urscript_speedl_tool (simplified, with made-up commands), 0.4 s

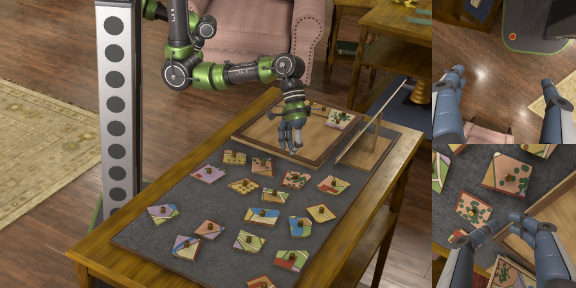R 272 957 1570, 0 100 1, -33 -1 94, 16, tips 0 -17 146, 12 16 146, -12 16 146. L -15 1087 2223, 16 99 -1, -99 16 3, 126, tips 0 75 145, 12 -74 147, -12 -74 147. Base. Camera 1826, 3 52 85, 100 -6 0

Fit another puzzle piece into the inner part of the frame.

right: speedl(in_tool([0.153, -0.208, 0.024, 0.01, -0.01, 0.06]), a=5)
right: rq_move(224)
right: set_thumb([0.000, 0.000, 0.000])
right: set_index([0.000, 0.000, 0.000])
right: set_middle([0.000, 0.000, 0.000])
left: speedl(in_tool([0.001, 0.000, 0.000, 0.00, 0.00, 0.00]), a=5)
left: rq_move(0)
left: set_thumb([0.000, 0.000, 0.000])
left: set_index([0.000, 0.000, 0.000])
left: set_middle([0.000, 0.000, 0.000])
set_base([0.000, 0.000, 0.000])
